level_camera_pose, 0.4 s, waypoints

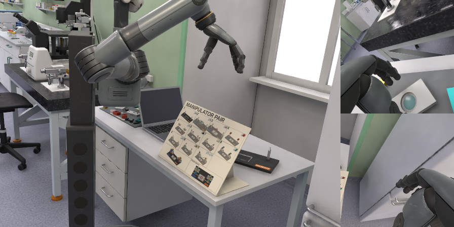R 170 182 1074, 0 100 0, 100 0 0, 96, tips 17 -13 122, 29 106 123, 6 107 125, -18 107 121. L -285 654 2226, 0 100 0, 97 0 -25, 69, tips 17 -4 123, 27 -89 125, 6 -89 124, -13 -40 67. Base. Camera 715, 2 31 95, 100 -7 0
R542546519500600500600500500096t500500500i500500500m500500500r500500500 L429663806500600500597500475069t500500500i500500500m500500500r500500500 B500500500

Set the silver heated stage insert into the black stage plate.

R542546518 L429673806499600500597501475069m500501500
